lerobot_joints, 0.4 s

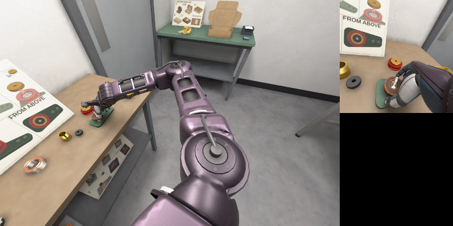R joints 86 59 -99 100 52 -46 89, 583 -223 34, 15 38 -91, 93 -38 0, 36, tips 12 7 105, 12 75 106, 5 36 62, -8 34 55, -18 33 50. Torso joints 615. Base. Camera 91 -71 475, 34 -58 -74, -86 -51 0
{"j1.pos": 86.0, "j2.pos": 58.9, "j3.pos": -99.1, "j4.pos": 100.3, "j5.pos": 51.9, "j6.pos": -46.0, "j7.pos": 89.3, "grip.pos": 45, "thumb_x.pos": 12.2, "thumb_y.pos": 6.8, "thumb_z.pos": 104.6, "index_x.pos": 12.4, "index_y.pos": 74.5, "index_z.pos": 105.8, "middle_x.pos": 5.4, "middle_y.pos": 36.2, "middle_z.pos": 62.0, "ring_x.pos": -8.1, "ring_y.pos": 33.6, "ring_z.pos": 55.3, "little_x.pos": -18.1, "little_y.pos": 33.2, "little_z.pos": 49.9, "t1.pos": 614.9, "forward.pos": 0.0, "left.pos": 0.0, "turn_left.pos": 0.0}

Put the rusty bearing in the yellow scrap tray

{"j1.pos": 86.0, "j2.pos": 58.9, "j3.pos": -99.1, "j4.pos": 100.4, "j5.pos": 51.9, "j6.pos": -46.0, "j7.pos": 89.4, "grip.pos": 40, "thumb_x.pos": 12.2, "thumb_y.pos": 5.3, "thumb_z.pos": 104.6, "index_x.pos": 12.5, "index_y.pos": 63.4, "index_z.pos": 105.8, "middle_x.pos": 5.5, "middle_y.pos": 36.2, "middle_z.pos": 62.1, "ring_x.pos": -8.0, "ring_y.pos": 33.6, "ring_z.pos": 55.0, "little_x.pos": -17.9, "little_y.pos": 33.3, "little_z.pos": 49.3, "t1.pos": 614.9, "forward.pos": 0.0, "left.pos": -0.1, "turn_left.pos": 0.0}
